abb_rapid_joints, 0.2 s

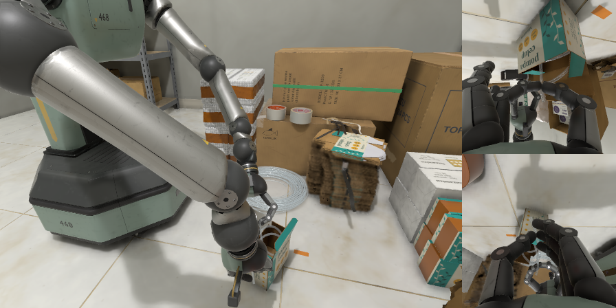R joints 64 38 -109 54 -39 22 -70, 566 -289 120, 4 39 -92, -100 -4 -6, 0, tips 0 -13 145, 23 -1 145, 0 3 148, -23 1 146. L joints 46 5 -95 51 -10 2 -50, 568 -160 127, 31 -71 -63, 95 28 16, 0, tips 0 13 130, 23 -78 145, 0 -3 133, -23 -78 145. Torso joints 216. Camera 627 -646 603, -24 86 -46, 97 25 -3
T_ROB_R: MoveAbsJ [63.8,37.7,-108.7,54.5,-38.9,22.1,-70.0], vmax, fine, tool0;
T_ROB_R: g_MoveTo 0.0;
T_ROB_R: Set_thumb [0.0,-13.3,144.8];
T_ROB_R: Set_index [23.0,-1.5,145.4];
T_ROB_R: Set_middle [0.0,2.8,148.0];
T_ROB_R: Set_ring [-23.0,1.2,145.7];
T_ROB_L: MoveAbsJ [46.4,5.5,-94.6,51.2,-10.1,1.6,-49.8], vmax, fine, tool0;
T_ROB_L: g_MoveTo 0.0;
T_ROB_L: Set_thumb [0.0,12.7,130.3];
T_ROB_L: Set_index [23.0,-77.6,144.7];
T_ROB_L: Set_middle [0.0,-3.0,133.1];
T_ROB_L: Set_ring [-23.0,-77.8,145.4];
Set_torso [216.2];

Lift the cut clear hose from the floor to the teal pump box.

T_ROB_R: MoveAbsJ [63.6,38.3,-108.5,55.8,-37.6,21.0,-70.9], vmax, fine, tool0;
T_ROB_R: g_MoveTo 0.2;
T_ROB_R: Set_thumb [0.0,-9.6,143.1];
T_ROB_R: Set_index [23.0,-1.3,145.5];
T_ROB_R: Set_middle [0.0,-1.7,146.0];
T_ROB_R: Set_ring [-23.0,0.9,145.7];
T_ROB_L: MoveAbsJ [46.9,6.0,-96.9,52.8,-7.8,-0.7,-53.7], vmax, fine, tool0;
T_ROB_L: Set_thumb [0.0,4.6,125.3];
T_ROB_L: Set_index [23.0,-77.7,144.6];
T_ROB_L: Set_middle [0.0,10.1,123.0];
T_ROB_L: Set_ring [-23.0,-77.7,145.5];
